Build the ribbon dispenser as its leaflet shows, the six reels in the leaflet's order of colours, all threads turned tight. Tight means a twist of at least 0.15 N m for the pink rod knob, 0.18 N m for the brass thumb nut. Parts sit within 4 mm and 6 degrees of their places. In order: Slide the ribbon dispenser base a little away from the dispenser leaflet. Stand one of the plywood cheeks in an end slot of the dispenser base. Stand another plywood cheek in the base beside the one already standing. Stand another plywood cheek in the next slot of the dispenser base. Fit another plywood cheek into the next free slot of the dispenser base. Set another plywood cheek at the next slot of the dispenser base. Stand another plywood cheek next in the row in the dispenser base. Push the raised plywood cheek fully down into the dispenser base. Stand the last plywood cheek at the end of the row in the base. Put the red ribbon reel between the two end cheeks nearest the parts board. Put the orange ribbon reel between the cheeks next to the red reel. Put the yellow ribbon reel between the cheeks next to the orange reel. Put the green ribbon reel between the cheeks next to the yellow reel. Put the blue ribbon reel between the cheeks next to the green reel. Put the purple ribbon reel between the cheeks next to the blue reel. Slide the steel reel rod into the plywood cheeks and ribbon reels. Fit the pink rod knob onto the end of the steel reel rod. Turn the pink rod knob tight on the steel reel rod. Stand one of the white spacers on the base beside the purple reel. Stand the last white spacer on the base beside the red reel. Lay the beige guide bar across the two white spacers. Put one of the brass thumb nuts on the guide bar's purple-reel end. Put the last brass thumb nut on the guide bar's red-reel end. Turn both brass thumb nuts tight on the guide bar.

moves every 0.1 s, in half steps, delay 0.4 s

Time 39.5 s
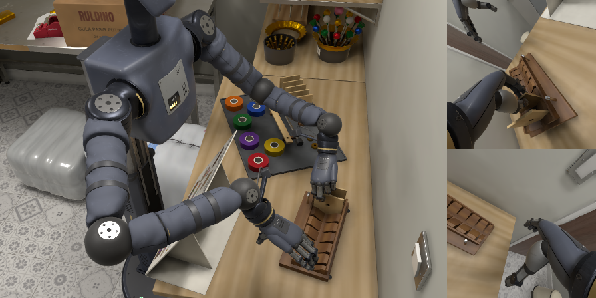C544 R535738404500600500593500462096t515477617i521617618m504618619r488618615l472614595e443678373 L571765471517598488541504591004t515463625i524443625m506444626r490457556l478458551e530730561

L498448565502490502500r500500504l500501503e496496552
L496474600502484502500r500500504l500500502e477504583
L496494620502482502500r500500502e463502602
L494498626502482500500r500500502l501500502e457494607
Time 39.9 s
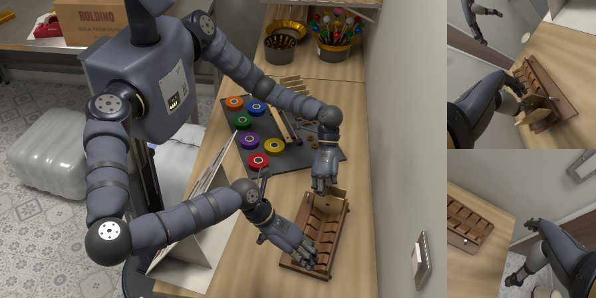C544 R535738404500600500593500462096t515477617i521617618m504618619r488618615l472614595e443678373 L571756473518598488541504591015t515468625i524438625m506438626r490458559l478460554e532728562

L494502626502482500500r500500502l501500502
L495502622502482502500r500500502
L496502620502482502500r500501501l500500502
L495502622502482502500r500501501
